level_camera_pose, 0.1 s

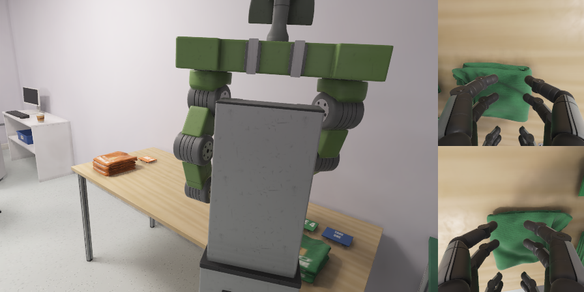R 230 652 1220, 2 99 -11, 75 -9 -65, 44, tips 19 -30 147, 18 30 147, -18 30 147, -18 -30 146. L 139 652 1116, 11 99 -1, -75 9 66, 44, tips 18 30 146, 18 -30 146, -18 -29 146, -18 30 146. Base. Camera 733, 2 29 96, 100 -6 0
R558663555502599489575491435044t500500500i500500500m500500500r500500500 L535663529511599499425509566044t500500500i500500500m500500500r500500500 B500500500

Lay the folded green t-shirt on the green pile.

R553665559503599490575491435043t500499500i500501500 L530665533510599499425508566044
